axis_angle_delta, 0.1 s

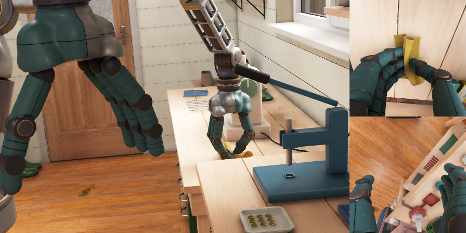R 739 59 1154, 0 0 -100, 0 100 0, 202, tips 0 -119 232, 37 116 235, 0 116 235, -37 116 235. L 181 933 789, 0 -1 -100, 49 87 -1, 4, tips 0 17 231, 37 -17 234, 0 -15 235, -37 -15 234. Camera 1432 -289 1411, -76 59 -26, 63 77 -8

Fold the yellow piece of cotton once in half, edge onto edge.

right position: 0.0 0.0 0.0; rotation: 0.69 -0.73 -0.01 0.1
left position: 0.0 0.0 -0.2; rotation: -0.29 0.90 -0.33 0.1; gripper: 0.0; thumb: 0.0 -0.4 0.1; index: 0.0 0.5 0.0; middle: 0.0 0.5 0.0; ring: 0.0 0.5 0.0
